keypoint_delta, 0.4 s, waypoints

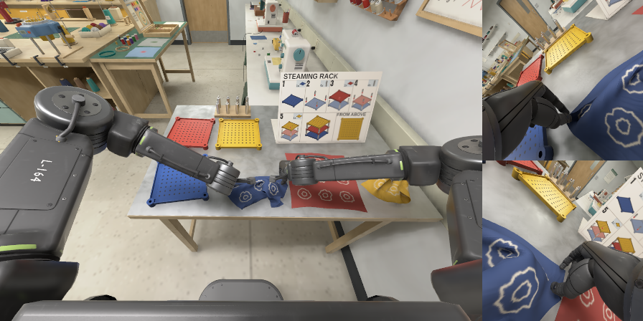R 156 546 365, 0 100 0, 0 0 100, 16, tips 12 20 104, 12 60 106, 5 37 63, -8 34 56, -18 33 50. L -53 529 331, 0 100 -1, 21 -1 -98, 0, tips 13 -33 105, 14 -44 106, 5 -38 52, -9 -36 47, -18 -35 43. Base. Head 0 50. Camera 565, 0 77 64, 100 0 0

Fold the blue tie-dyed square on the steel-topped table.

R500504500501500504501499495t500500500i500499499m500500500r500500500l500500500 L500500500501500495499500504t501486494i503514494m500500500r500500500l501501501 B500500500
